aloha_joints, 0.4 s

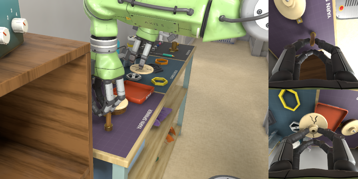R joints -24 -1 29 64 152 91 66, 518 -5 98, 24 9 -97, -36 93 0, 19, tips 18 -17 146, 18 18 146, -18 6 142, -18 -6 142. L joints 14 -4 13 84 142 115 124, 429 283 74, 0 0 -100, -100 9 0, 7, tips 19 9 146, 18 -14 147, -18 -5 145, -18 5 145. Torso joints 713. Camera 83 694 386, 48 -76 -43, -83 -56 5
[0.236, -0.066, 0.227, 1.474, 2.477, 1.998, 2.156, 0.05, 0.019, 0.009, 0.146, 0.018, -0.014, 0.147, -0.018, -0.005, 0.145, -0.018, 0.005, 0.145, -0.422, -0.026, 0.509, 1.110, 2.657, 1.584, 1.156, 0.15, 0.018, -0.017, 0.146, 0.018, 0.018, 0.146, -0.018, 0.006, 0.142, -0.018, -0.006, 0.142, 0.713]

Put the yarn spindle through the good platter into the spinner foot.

[0.215, -0.107, 0.324, 1.556, 2.354, 2.212, 2.115, 0.00, 0.019, -0.009, 0.138, 0.018, 0.013, 0.133, -0.018, 0.017, 0.133, -0.018, -0.017, 0.133, -0.421, -0.026, 0.509, 1.110, 2.657, 1.584, 1.156, 0.03, 0.018, -0.001, 0.139, 0.018, -0.006, 0.135, -0.018, -0.005, 0.137, -0.018, 0.005, 0.137, 0.714]
